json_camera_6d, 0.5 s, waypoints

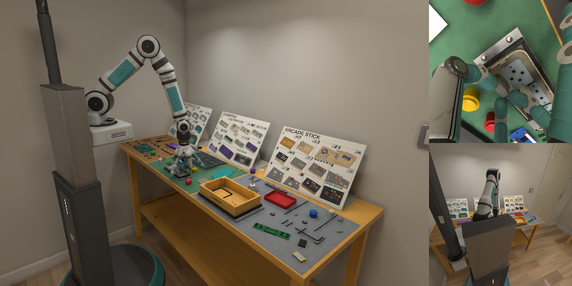R -161 149 1405, 0 95 31, -62 -24 75, 22, tips 0 -19 133, 102 -33 138, 11 16 132, -11 15 132, -102 -33 138. Base. Camera 1465, 1 -95 -31
{"arm": {"position": [-0.161, 0.149, 1.405], "rotation": [-0.788, 0.187, -0.586, -0.615, -0.243, 0.750], "gripper": 0.022, "thumb": [0.000, -0.019, 0.133], "index": [0.102, -0.033, 0.138], "middle": [0.011, 0.016, 0.132], "ring": [-0.011, 0.015, 0.132], "little": [-0.102, -0.033, 0.138]}, "base": [0.000, 0.000, 0.000]}

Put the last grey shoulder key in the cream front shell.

{"arm": {"position": [-0.161, 0.150, 1.406], "rotation": [-0.788, 0.188, -0.586, -0.615, -0.243, 0.750], "gripper": 0.018, "thumb": [0.000, -0.017, 0.131], "index": [0.102, -0.033, 0.138], "middle": [0.010, 0.014, 0.131], "ring": [-0.010, 0.014, 0.132], "little": [-0.101, -0.033, 0.139]}, "base": [0.000, 0.000, 0.001]}
